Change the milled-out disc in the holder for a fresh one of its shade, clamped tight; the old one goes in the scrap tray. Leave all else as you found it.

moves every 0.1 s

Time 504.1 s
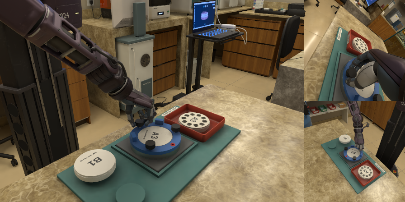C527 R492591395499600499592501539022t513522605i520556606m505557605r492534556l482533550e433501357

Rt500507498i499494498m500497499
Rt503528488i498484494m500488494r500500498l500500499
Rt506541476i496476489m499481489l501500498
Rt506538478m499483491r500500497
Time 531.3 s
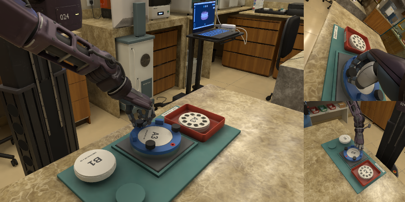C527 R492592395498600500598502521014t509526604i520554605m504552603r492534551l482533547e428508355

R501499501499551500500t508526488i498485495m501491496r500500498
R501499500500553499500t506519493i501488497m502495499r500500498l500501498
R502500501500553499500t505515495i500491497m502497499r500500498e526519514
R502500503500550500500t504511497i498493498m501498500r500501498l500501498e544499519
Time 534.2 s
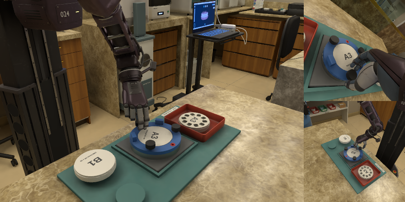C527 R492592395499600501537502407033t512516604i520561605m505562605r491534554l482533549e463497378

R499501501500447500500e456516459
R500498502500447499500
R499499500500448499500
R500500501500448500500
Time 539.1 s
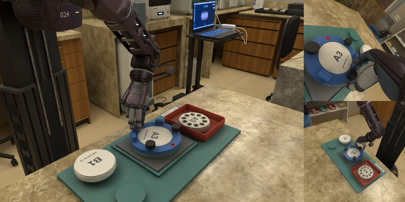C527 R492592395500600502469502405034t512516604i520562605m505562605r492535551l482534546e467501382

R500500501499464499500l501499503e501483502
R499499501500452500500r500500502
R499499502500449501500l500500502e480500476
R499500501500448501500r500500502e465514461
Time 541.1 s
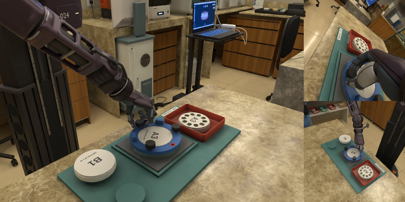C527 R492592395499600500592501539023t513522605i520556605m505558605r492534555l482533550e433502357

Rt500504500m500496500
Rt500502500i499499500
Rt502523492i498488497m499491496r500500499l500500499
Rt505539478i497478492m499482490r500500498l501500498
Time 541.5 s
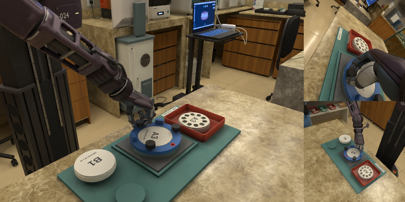C527 R492592395499600500592501539018t512525604i520556605m505554604r492534554l482533550e433502357

R501500502500506500500t506541475i497478491m499481490
R501499502500523500500t507541475i497476490m499481490r500500498l501500498e482525495
R501499502499539500500t507541474i497476490r500500498l501500498
R501499501499548500500t507539476i499478491m499483491r500500498
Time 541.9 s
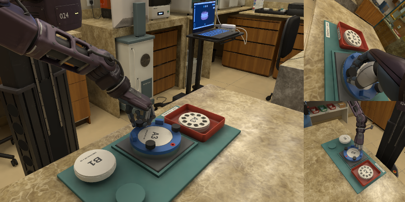C527 R492592395498600499600502502016t511525604i520554605m508553604r492534552l483533547e428510356

R500499501500552499500t506535481i499482493m497485493r500500498l500500498e509526507
R501499502500553499500t507528487i496488496m496488495r500500498l500500498e524518512
R501499502500552499500t510519493i495493498m496492497r500500498e534511516
R502499502500547500500t511514496i497494499m498495499r500500498l500500498e550486521
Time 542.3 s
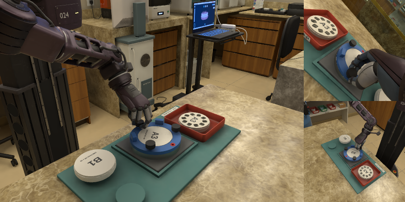C527 R492592395499600502575502434016t509526604i521554605m505553604r492534550l483533545e436518360

R502499502500541500500t510511497i498495499m499497499r500500498e560465528
R502499500499540500500t509510497i498495498r500501498l500501499e558458533
R502499500499544501500m500498499l500501499e550467538
R502499500499550501500t507517495i498492498m500496499e541478537
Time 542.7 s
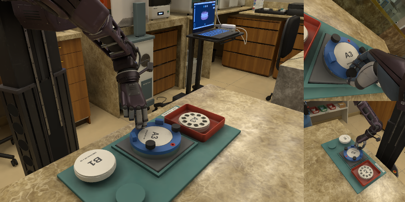C527 R491592395499600502524503403018t512524604i520555605m504553604r492535548l482534544e458505373

R502499500499553500500t506526490i498488496m500492497r499501500l500501500e531487531
R502498500499549500500t507537481i498481493m500486494l500501500
R503498499499530500500t508538479i498480492m500486493e511497513
R503499499499511500500t508537480r500501499
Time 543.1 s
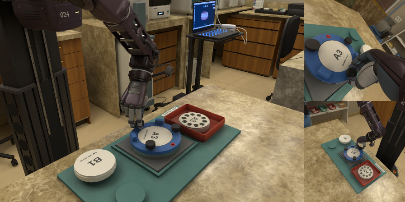C527 R491592396500600502470501405015t510525604i522554605m505552604r491536548l482535543e467502382

Rt509533484i496483494m500488495l500501499
Rt509529488i495486495m500490496
Rt509522492i496489496m500494497
Rt504511497i499494498m500497498
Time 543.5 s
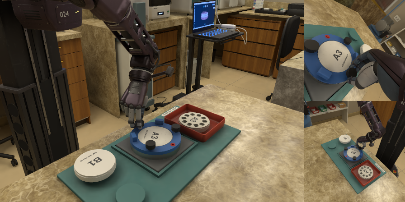C527 R491592395500600501469501405016t511525604i521554605m505552604r492536547l482535543e468501383

Rt500501500i501500500m500499500l500499501
Rt500498500i502502500m500502500
Rt500497500i502504500m500504500
R502499500t502493499i501508500m500509500r500500501l501499502
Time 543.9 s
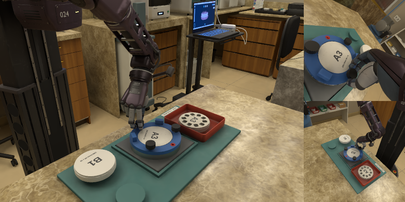C527 R492592395500600501469501405023t509521604i523557605m504556604r492536547l481535543e468501383

Rt503493499i499506500m501509500r500500503l501499503
Rt503495500i497503500m501505501r500497504
Rt501499500r500498505l501498503
R499499501500487500500r500499502e501491502
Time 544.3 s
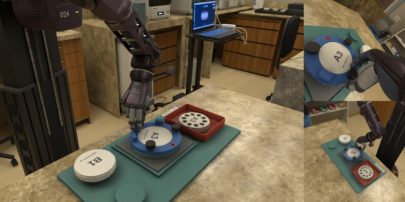C527 R492592395500600501471501404034t512515604i520562605m505562605r492534552l482533547e468501383

R500500501500467500500t500502500r500500502l500499502
R499499501500453500500r500500502
R499499502500448500500l500500501e482496478
R499500502500447500500r500500502e468510464
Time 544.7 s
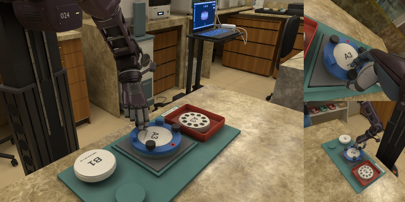C527 R492592395499600501537502407032t512517604i520562605m505562605r492534554l482532549e464497379

R499500501500448500500r500500502l500501501e457518457
R499500501500448500500
R500499501500448499500
R500499502500448499500
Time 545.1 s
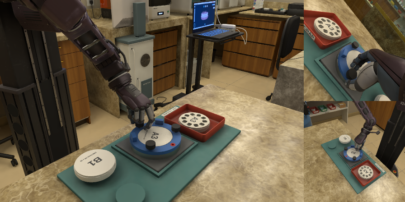C527 R492592395498600500591502458032t512517604i520562605m505562605r492534555l482533550e449500365

R500500501500447500500
R499500500500448501500e450516474
R499500499500448501500
R500498498501460499500e477508490
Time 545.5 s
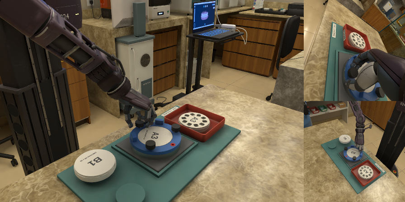C527 R491592395498600498595503531032t512517604i520562605m505562605r492534555l482533550e435501358

R503497500501480498500
hold
hold
hold
Rt500506500i500495500m500495500
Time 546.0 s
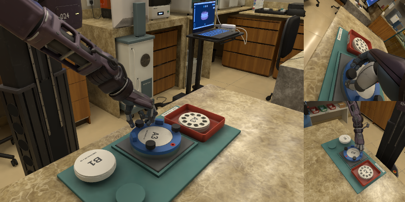C527 R492592395499600499592501539032t512517604i520562605m505562605r492534555l482533550e432502357

R499500501t500509500
R499500501t500504500m500495500e490509498
Ri500495500m500495500e491509497
Ri499500500m500499500
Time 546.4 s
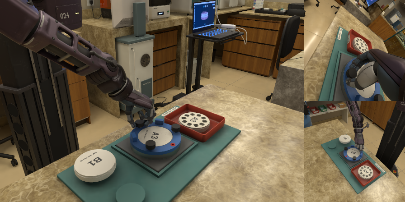C527 R492592395499600499592501539022t512522604i520557605m505556605r492534555l482533550e430504356

Rt502517495i499492498m499492497r500500499
Rt504532486i498484494m499485492r500500497l501500498
Rt504530488i498485495m499487494
R500499501500505500500t505533484i497483494m500486493
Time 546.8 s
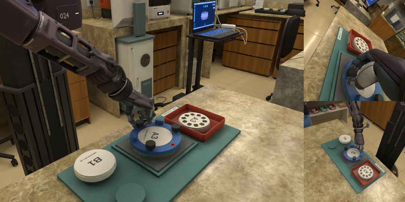C527 R492592395499600499592501539017t512525604i521555605m505553604r492534553l482533548e430505356

R500499502500523501500t505534482i497482493m500485492r500500498l501500498
R500500501500542501500t505536481i497480492m500483492r500500498
R500499501500551500500r500500498l500500498
R500499501499553499500m497482492r500500498l500500498e512526508
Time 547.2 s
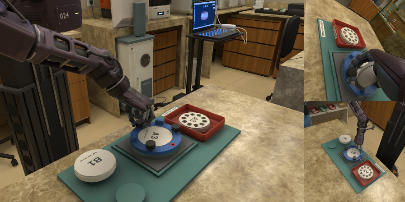C527 R492592395498600500599502490016t510525604i522554605m509554605r492534551l483533546e426516356

R500499502499553499500t507534483i496483493m495483492r500500498e525519512
R501499502500550499500t508527488i496487495m496486494r500500498l500501498e534510515
R501500502500541500500t509522492i497489497m501492497r500501498e547483517
R501499501500531500500t509518495i497492498m501494498e553462520
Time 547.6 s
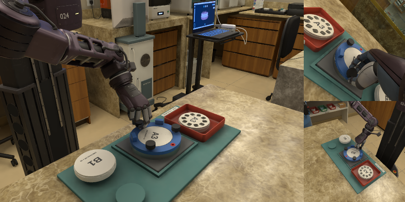C527 R492592395499600502570502429015t509525604i521554605m504552604r492534549l482534544e440518362

R501499501499526500500t508515495i498492498m501495498l500501499e548460523
R501499500499526501500t506512497i498494498m501497499r499501499e540469525
R502500500500535501500t505510497m501498499e540474530
R502500500500546500500t505513497i498492498m500497499e538480534
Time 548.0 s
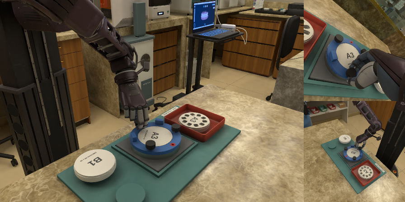C527 R491592395499600502535502406017t512524604i520555605m505552605r491535548l482535543e458505372

R502499500499552500500t506520493i498490497m500494497r500501499e531486532
R502500500499551501500t506527489i498487496m500491496e523493525
R502500500500534500500
R502499500500515500500
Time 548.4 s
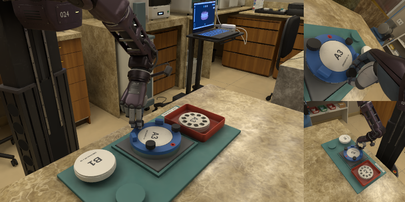C527 R491592395500600501472501404016t511525604i520554605m505552604r491536547l482535543e467502382

Rt508525490
Rt508524491m500492497
Rt507522492i498489496m500493497
Rt504512496i499494498m500496498
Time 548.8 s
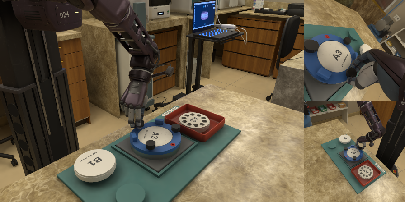C527 R491592395500600501469501405017t511524604i520555605m505552605r491536547l482535543e467502382

Rt500501500i500499500m500499500
Rt500498500i500502500m500502500
Rt500497500i500504500m500504500
Rt501494500i500508500m500508500r500500501l500500501
Rt502494500i500506500m500508500r500499503l500499503
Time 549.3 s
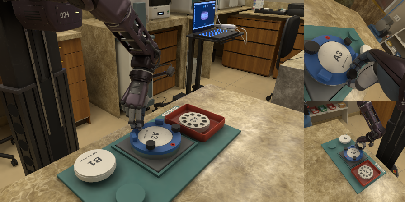C527 R492592395500600501469501405028t511519604i520560605m505558605r491536547l482535543e467502382

Rt502496500i500503500m500505500
Rt501499500r500498505l501499504
R499500501500490500500r500500503l500500503
R500500501500470500500r500500503e501484502
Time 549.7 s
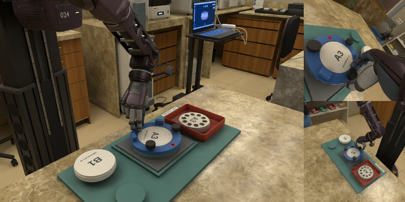C527 R492592395500600501479501402033t512516604i520562605m505562605r492534552l482534548e467501382

R500499501500455500500r500500503
R499499502500448500500r500500502l500500501
R498499502500447500500e471508467
R499500501500448500500r500500501e455521453
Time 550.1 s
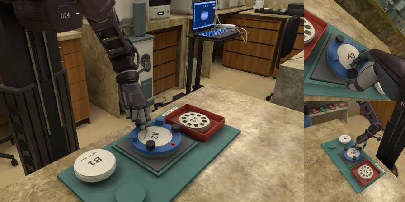C527 R492592395498600501551502414033t512517604i520562605m505562605r492534555l481534549e462498377

R500500499500449499500
R500499500500448499500l501500501
R500499502500448500500
R500499502500447500500
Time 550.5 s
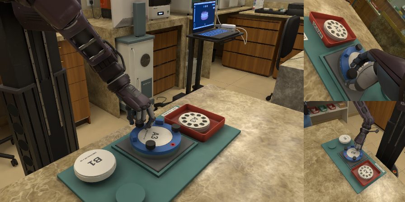C527 R492592395498600500596502472033t512517604i520562605m505562605r492534555l482534549e447498364

R499500500500448500500l500499501
R499500499501447500500e460512480
R500499499501457500500e466518484
R502498499501478498500
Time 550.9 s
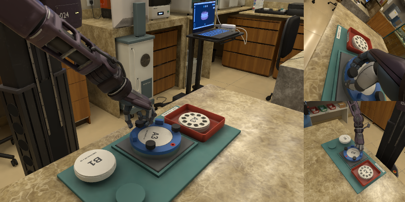C527 R491592395498600499593502537033t512517604i520562605m505562605r492534555l482533550e434501357

hold
R502499502
hold
hold
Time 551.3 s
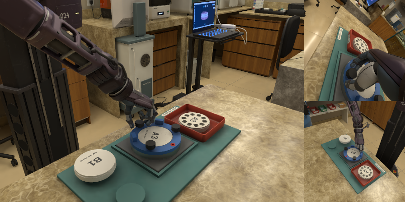C527 R492592395499600499592501539033t512517604i520562605m505562605r492534555l482533550e433502357

hold
Rt500511500i500489500m500490500
Rt500512500i500488500m500489500
Rt500507500i499494500m500494500
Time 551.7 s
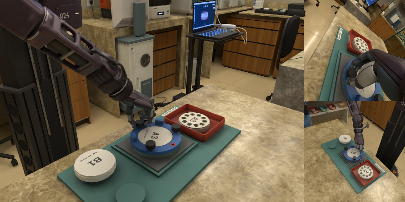C527 R492592395499600499592501539019t512523605i521555606m505554605r492534555l482533550e433502357

Rt502513496i498494498m500497498r500500499l500500499
R499500500t505533484i497484493m499488493r500500498l501500498
Rt506540476i497479490m499483490
R500499501500508500500t505535481i497480491m499485492r500500498l501500498
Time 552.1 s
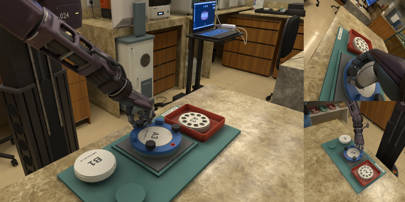C527 R492592395499600499593501538015t512526604i522555605m504553604r492534554l482533549e432502357

R501499502500526500500t505535481i496478491m500483492r500500498l501500498e477531494
R501499502500540500500t507539476i494475489m501482491r500500498
R500498500500546500500t510543470i493475488m501481490r500500498l500500498
R501498501499547499500t512545467i491474487m501479488r500500498l500500498
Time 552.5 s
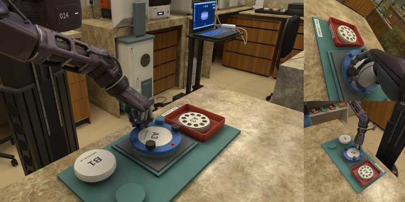C527 R491592395498600500599502483011t509528603i524554605m502550603r492534551l483533546e427515356

R502498501499547499500t512543469i492472486m503482490r500500498e520517510
R502498501500545499500t512542471i492472486m501483491r500500498l500500498e528511513
R502499503500542500500t513539475i493474487m501485492r500500498e541494516
R502499503500538500500t512537478i495478490m500487493r500501498l500501499e555470521
